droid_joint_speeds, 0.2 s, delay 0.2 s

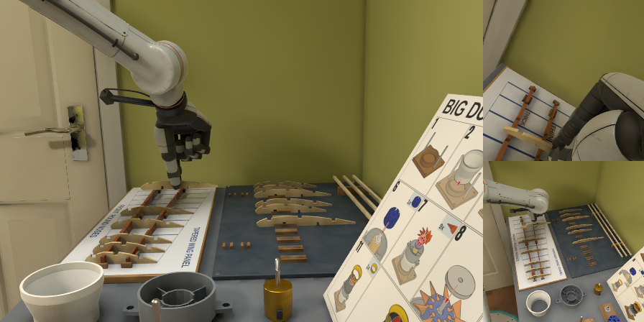R joints -22 15 109 42 48 -103, 536 342 64, 2 9 -100, 27 96 10, 0, tips 22 52 177, 24 72 178, 9 64 89, -14 61 79, -31 60 72. Torso joints 442. Base. Camera 535 -631 288, 15 97 -19, 99 -16 -3

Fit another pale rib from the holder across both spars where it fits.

[-0.10, 0.05, 0.05, 0.15, -0.15, -0.02, 1.00, 0.000, 0.000, 0.000, 0.000, 0.000, 0.000, 0.000, 0.000, 0.000, 0.000, 0.000, 0.000, 0.000, 0.000, 0.000, 0.000, 0.000, 0.000, 0.00]
